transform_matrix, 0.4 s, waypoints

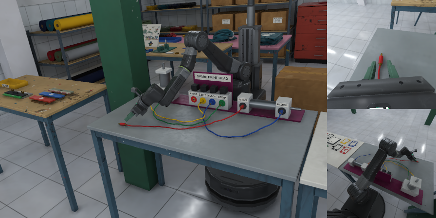R 715 -400 50, 26 -72 -64, -94 -34 1, 32. Base. Camera 1736 579 684, -75 -53 -40, -54 83 -11
matrix: 0.220 -0.942 0.255 0.715 -0.602 -0.337 -0.724 -0.400 0.768 0.005 -0.641 0.050; gripper: 0.032
base: 0.000 0.000 0.000

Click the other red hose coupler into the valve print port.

matrix: 0.266 -0.910 0.319 0.728 -0.588 -0.415 -0.694 -0.427 0.764 -0.003 -0.645 0.016
